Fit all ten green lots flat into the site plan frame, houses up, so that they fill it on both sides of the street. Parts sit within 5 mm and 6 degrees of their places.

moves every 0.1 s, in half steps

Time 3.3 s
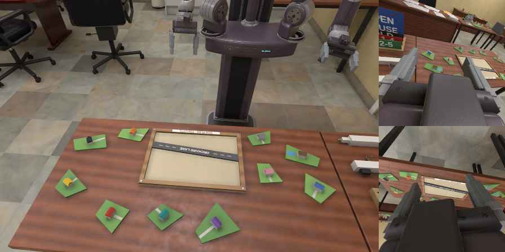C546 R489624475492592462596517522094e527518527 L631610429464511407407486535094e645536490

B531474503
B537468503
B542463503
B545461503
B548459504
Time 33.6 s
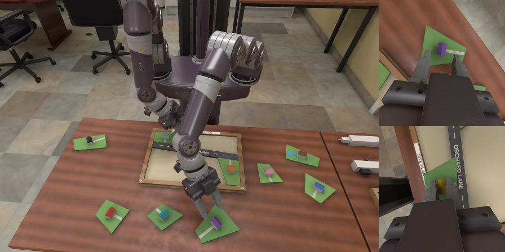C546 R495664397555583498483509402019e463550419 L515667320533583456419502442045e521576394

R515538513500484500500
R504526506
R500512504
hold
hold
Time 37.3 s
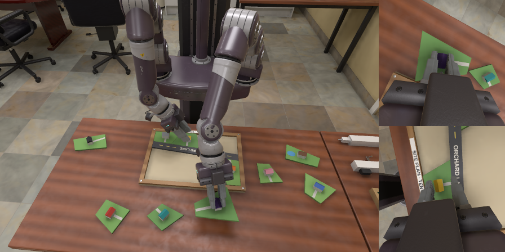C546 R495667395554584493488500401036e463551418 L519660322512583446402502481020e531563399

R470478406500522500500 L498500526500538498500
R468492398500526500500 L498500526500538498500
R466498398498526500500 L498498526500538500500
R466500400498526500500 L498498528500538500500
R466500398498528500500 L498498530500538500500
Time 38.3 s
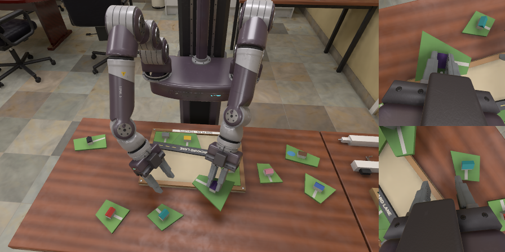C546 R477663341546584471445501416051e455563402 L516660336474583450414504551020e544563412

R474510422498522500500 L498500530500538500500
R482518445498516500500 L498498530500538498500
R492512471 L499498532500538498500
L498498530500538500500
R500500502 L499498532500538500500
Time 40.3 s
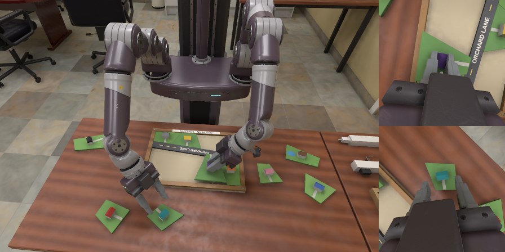C546 R472666325541584464434500425051e454570397 L516670362444583501509505599020e552573410

hold
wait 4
R508514495498502500500 L502502500500502500500
R515530491 L502506500500502498500
R517536487 L502508500
R517532487 L502508500
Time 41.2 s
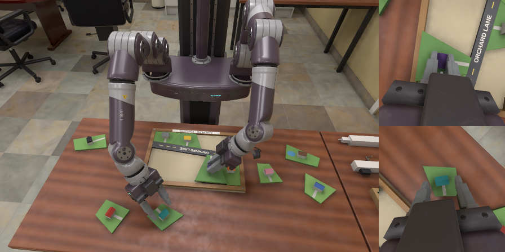C546 R475672322541584463433500426051e455575394 L516672362445584502510505599020e552574409

R515526489 L500508502
R509518493500500500460 L500506504
R506510498500500500460
R502504500498500500465 L500500506
L500502504502500500500
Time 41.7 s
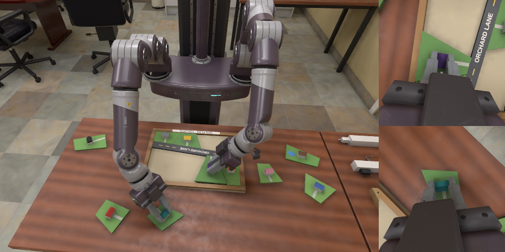C546 R477676321541583463433499425028e457579392 L516673363445584502510505599020e552575409

L500506500506500500500
R500500502 L500506500508500499500
R502494502500500500500 L500504500506500498500
R502480502 L502500500
R500464502 L504498500
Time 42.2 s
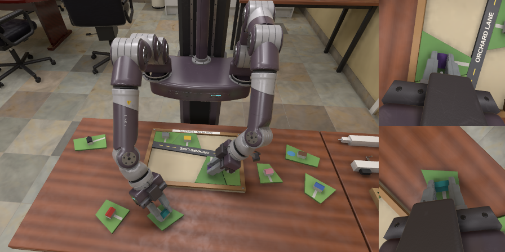C546 R477673321541583463433499426028e457578392 L516675362446584506510500599020e552576407

R500456502
R500456502 L502500502
R500472502
hold
L500500502500500500500
hold
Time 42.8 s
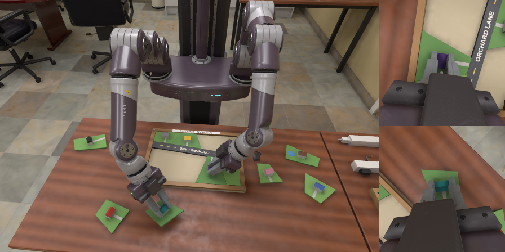C546 R477667321541584463433499425028e457573395 L517675362446584506510500599020e552577406

R498494506 L500500502500500500517
R496474530500504500500
R493456559500510500500
R490466581500516500500 L500494502
R490486595502524500500 L500488502
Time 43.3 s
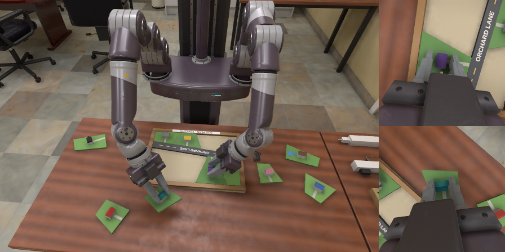C546 R476660331538583459428499431028e457562403 L517675362446584506510500599037e552577406

R488496597502530500500 L504466500500496500500
R487500593502534500500 L514446499500492500500
R487500583502536500500 L540448495500480496500
R488502575502536500500 L563460491500470494515
R489502569502536502500 L577476486502464494500
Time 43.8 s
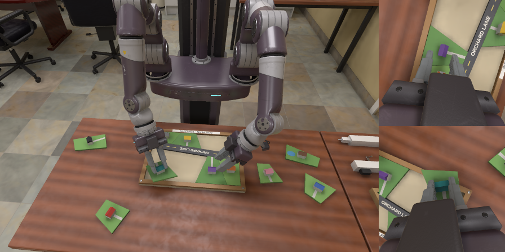C546 R472660354524583449410500457028e460552418 L525664361448585498496500600044e556568413

R489500565502536502500 L583492485502462494500
R489500559502536500500 L587500485502462494500
R488502555500536500500 L591500487502462494500
R490508551500536500500e516506547 L599500486502462494500
R492514547502536500500e515502517 L605500486504462494500
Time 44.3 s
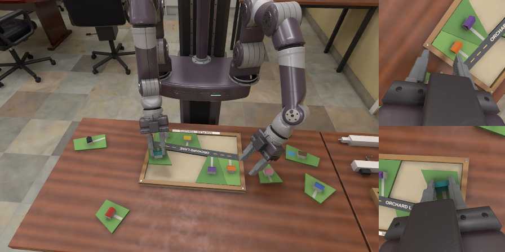C546 R469661370506583444401500489028e464552434 L549663357455588482461499592052e564565417

R491530541502532500500e517504483 L611502483504464494500e520500498
R491542533502526500500e517514463 L611502485504466494500e520506502
R492538523500516500500e510512477 L613502485502468494500e542506497
R497524510500508500500e508518479 L611502487502472496500e524502494
R498512504e505506488 L611500489502476496500e547512488
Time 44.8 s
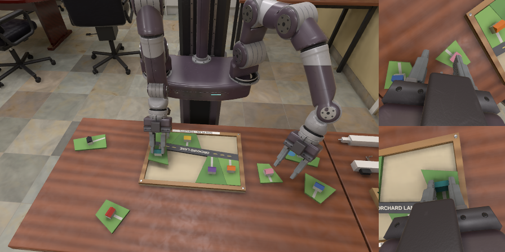C546 R467669377495584445400500509028e467555428 L576663353465590472437499577052e575567417

L611500487502480496500e549518486
L611502487502482496500e551524486
L606504490502486498500e551528486
L584512491502490498500e545530486
L558520493e533528487
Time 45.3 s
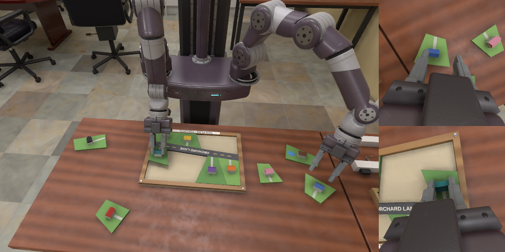C546 R467670377495584445400500510028e467556429 L607665350472591469424498565052e588573413

L528514498500498498500e517516493
L508504501
hold
hold
hold
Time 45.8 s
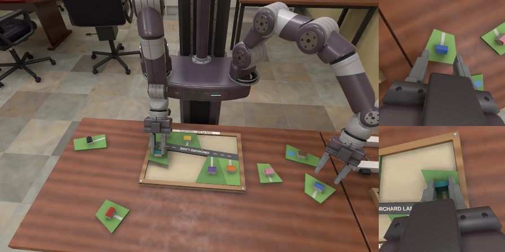C546 R467670377495584446400500510028e467556429 L610667349472591469424499565052e591575412

hold
hold
L498498502
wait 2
R500502502 L492516497500498498500
R500504502 L487532489
R498506502 L487538487
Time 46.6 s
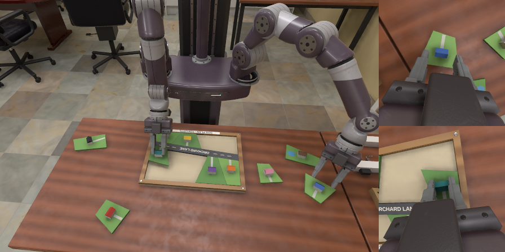C546 R468671377495584446400500510028e468556428 L609672348474591469423500564052e590577410

R498508502 L489536489
R498510502498500500500 L489528493
R498508504 L492520495498500500460
R498504506 L494510498498500500460
R496502506 L496504500500500500460
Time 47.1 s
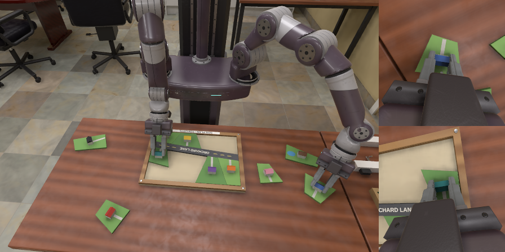C546 R467673377495583445400500510028e468558427 L607678346473591469424500564028e591582407

R496502504 L498500500500500500490
R498502502 L498500500500500500490
L498496502500500498490
L498492502
L498478500
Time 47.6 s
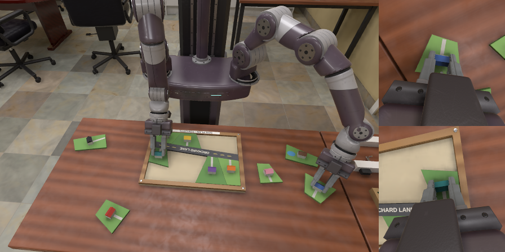C546 R467674377495583445400500510028e468558426 L607678346474591469424500564028e590582407

L498462502
L498454502
L498456502
L498472502
L498488502500500502500
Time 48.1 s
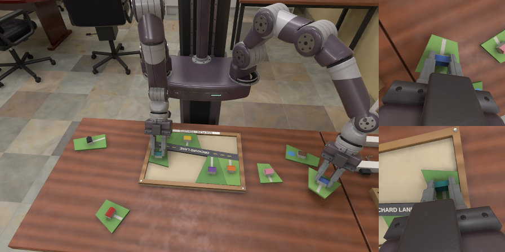C546 R467674377495583445400500510028e468558426 L607668346474591469423500564028e589576409

hold
hold
R498500502500500500517 L475470514500494498500
L448448530500490498500
R498496502 L425456546502488500500
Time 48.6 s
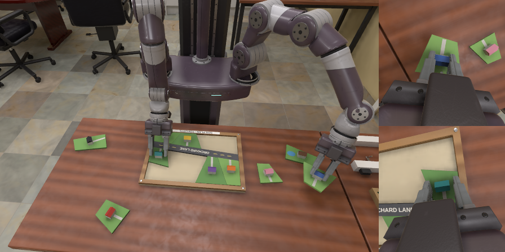C546 R467674377494583445400500510045e468559426 L600662349476591467420501560028e584570414

R498488502 L414478553502484500500
R496470502 L408492555502482500500
R486452505500506500500 L406498556504484500500
R459454515502518500500 L406500556504484500500
R431464522502530500507 L406500556502482500500
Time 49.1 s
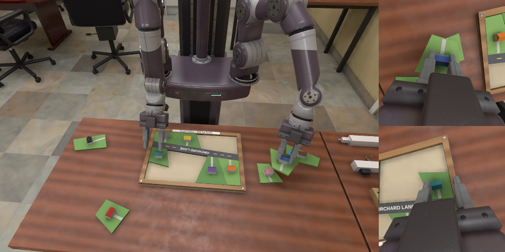C546 R461664380490584446402500519045e466552433 L575661363484592465411502546028e568559427

R420480526502534500500 L408498555502482500500
R418492527502536500500 L408500557502484502500
R416498527502538500500 L406500558504484502500
R416502529504536500500 L408500555504484502500
R416502529504536500500 L406500556504482500500
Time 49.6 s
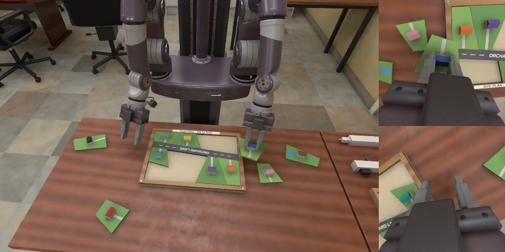C546 R439663387475585454413501549052e458549436 L550661378490593464405502531028e557550436

R416500529502538500500 L404500558502482500500
R418500529502538500500 L404500558502484502500
R418500531502536500500e484500495 L408500557504484502500e452482496
R418500529502536500500e484502503 L410506555504484502500e444492496
R420500528502536500500 L416516555504486502500
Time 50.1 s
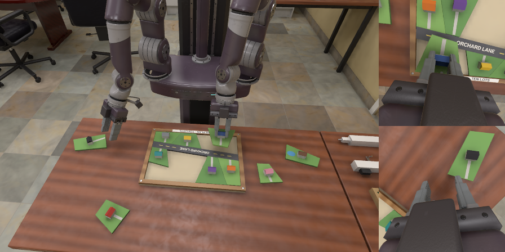C546 R416663394463587467434501576052e450549437 L526662392497593464401503515028e544544435

R420502530502538500500 L435532543502488502500
R420504530502536500500 L458542525502492502500
R434510525502530500500 L479536514
R447516520502526500500 L494526506
R471512512 L500512502
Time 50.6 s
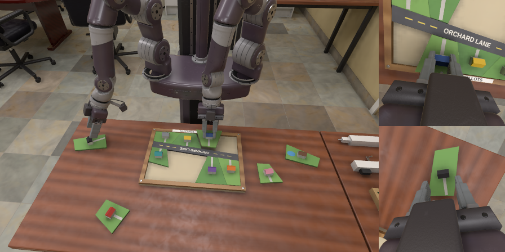C546 R398666401457588479457501591052e440551434 L518670397498594465401502510028e534551434

R490502505500506502500 L502502502500500500500
hold
R502498502
hold
hold
L502500502
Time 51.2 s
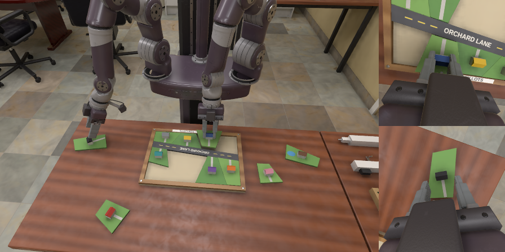C546 R398666401456587480459500591052e439551433 L518670397498594465401502510028e534551434

R502498500 L504500502
hold
R502498500
hold
hold
R494514496
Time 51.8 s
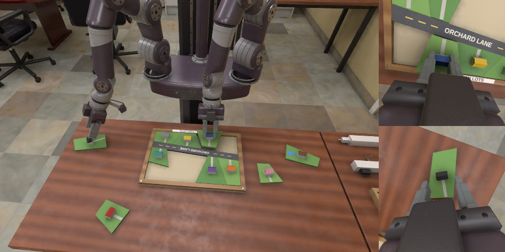C546 R398666400456587480459500591052e439551433 L518670397498594465401502510028e534551434

R485530493
R483536491
R483534491
R488528495
R492520497500500500460
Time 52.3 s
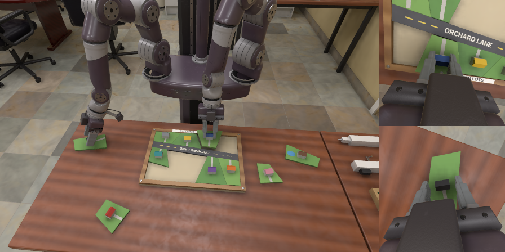C546 R394675398456588480459500591052e434559428 L518671397498594465401502510028e534551434

R496510498500498500460
R498504500500500500462
hold
hold
R500498502
R500494502
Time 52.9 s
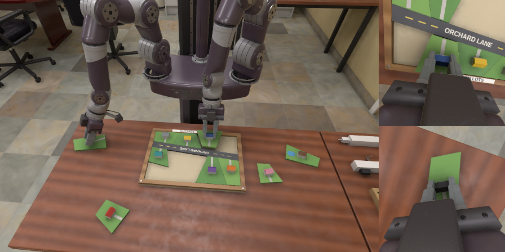C546 R393676398456588480459500591028e433561428 L518671397498594465401502510028e534551434

R502478502
R502464502
R502456500
R502456500
R502472500
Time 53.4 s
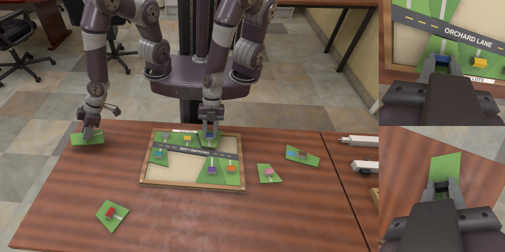C546 R393668398456588480459500591028e435554431 L518671397498594465401502510028e534551434

hold
hold
hold
L502498500
R500496496 L502498494 B498500500
R499496488 L499500488 B494500500
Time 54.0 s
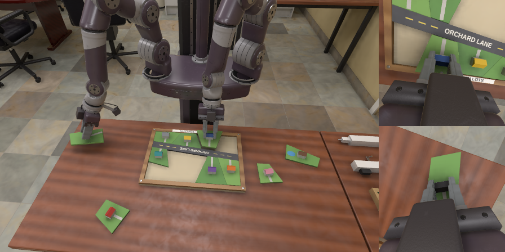C546 R393667398456588480459500591028e436553431 L518670397498594465401502510028e534551433

R501498486 L499498486 B491500500
R501498488 L501498488 B491500500
R501496490 L501498490 B493500500
R499498492
hold
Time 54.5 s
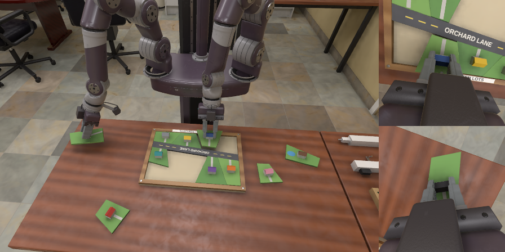C546 R393667398456588480459500591028e435553432 L518670397498594465401502510028e534551435

hold
R502498502
hold
hold
hold
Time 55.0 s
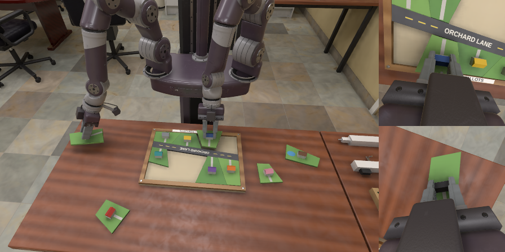C546 R393667398456588480459500591028e435553432 L518671397498594465401502510028e534551435

hold
L502504502
L504508502
L504508500
L504508502
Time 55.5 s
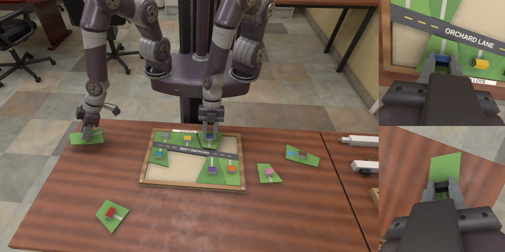C546 R393667398456588480459500591028e435553432 L518672397498594465401502510028e534553434

L502508502
L500506500
hold
L502500498
L502502500494498500500
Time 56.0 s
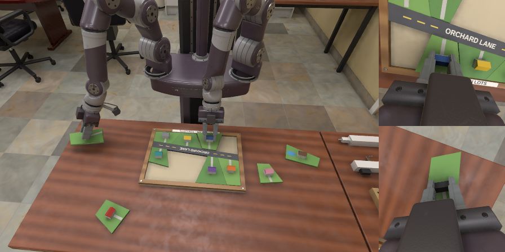C546 R393667398456588480459500591028e435553432 L518674397498594465401502510028e534554434

L502504502490498503500
L502504504488500503500
L502502504490502503500e505510512
L500502502
L498502502
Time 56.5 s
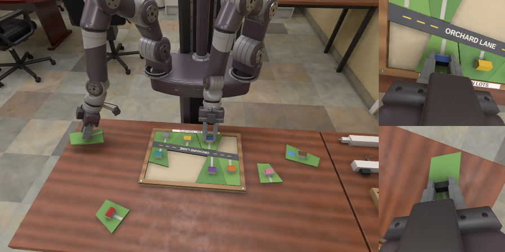C546 R393667398456588480459500591028e435553432 L518675397497591458401501510028e535557438

hold
Le494498494
hold
hold
hold
hold
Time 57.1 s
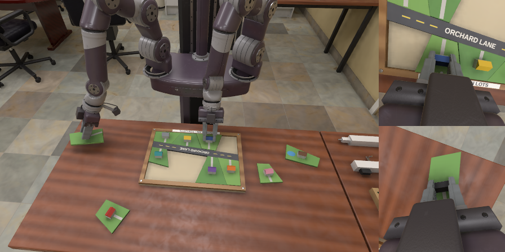C546 R393667398456588480459500591028e435553432 L518675397497591458401501510028e534557437

L502500502500498500517
hold
hold
hold
L502496502
L502494500
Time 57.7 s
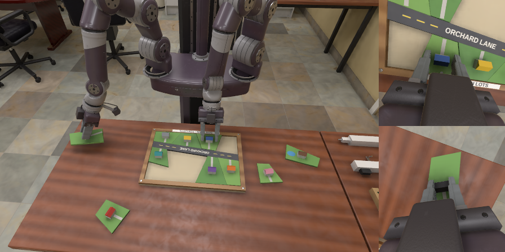C546 R393667398456588480459500591028e435553432 L518675397497591458400501509045e534557437

L502480500
L506458498500496500500
L513450491500486500500
L526456480498474500500
L534470473498466498500
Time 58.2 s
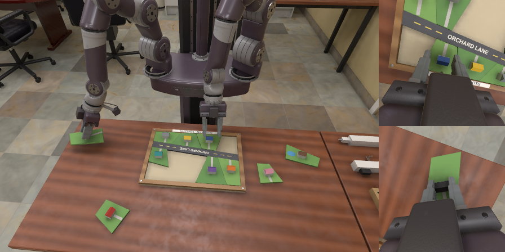C546 R393667398456588480459500591028e435553432 L521666395501590457400501499045e536549437

L536484471498462498500
L536492473498462500500
L536496473498464500500
R518484497500496500500 L536498473498464500500
R545460486500488500500 L536498475498464498500
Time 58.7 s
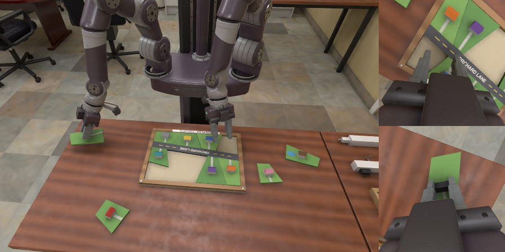C546 R393667398456588480459500591028e436552432 L529664388514590459405501468045e535547431

R574454478500478502500 L536498475498462498500
R594472472500472502500 L536500475498462500500
R604488468498470500500 L534498475498464500500
R608496465498468500500 L534498475498464498500
R608500465498468500500 L534498475498464498500
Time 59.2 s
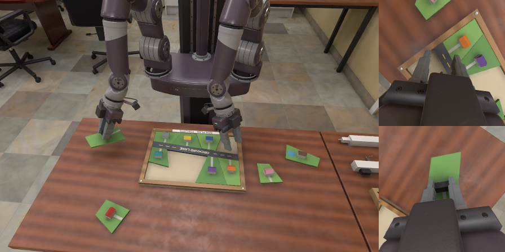C546 R415660391460587470440499580028e451546434 L539663380529589466422501437045e535548423

R610500465500468498500 L534498475498464498500
R610498467500468498500 L534498475498464498500
R608498467498468500500 L532498475500464498500
R608498465498468500500 L532498477500464500500
R610498465498468498500 L532498477498464500500
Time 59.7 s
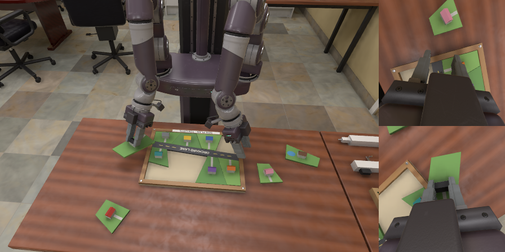C546 R448660380471586459418499557028e464546431 L549663373541589479452501413045e537551415

R610498467498468498500 L532498477498464498500
R610498467498468498500 L532498477500464498500
R610498467498468498500 L532498477500464498500
R610496467498468500500 L530498478498464498500
R610500467498468500500 L530500478498464498500
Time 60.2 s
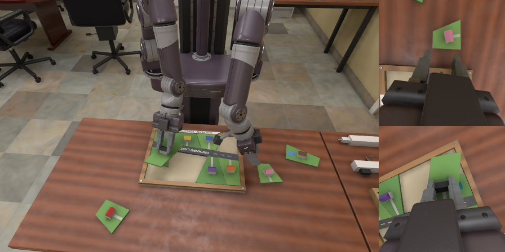C546 R474660372482586452406499534028e477548428 L557663367546588492481501402045e540555407

R610506467500468498500 L530502478500464498500
R594518472500472498500 L528506478500466498500
R565536481498480498500 L526516480500470498500
R537542491498488498500 L517516487500478498500
R518534499 L508506495
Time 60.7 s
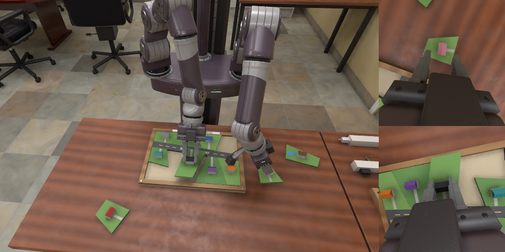C546 R498667364494585448401500511028e487555422 L565666360548587508514501401045e544563399

R506520502 L500498502498498498500
hold
hold
hold
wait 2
R498498502
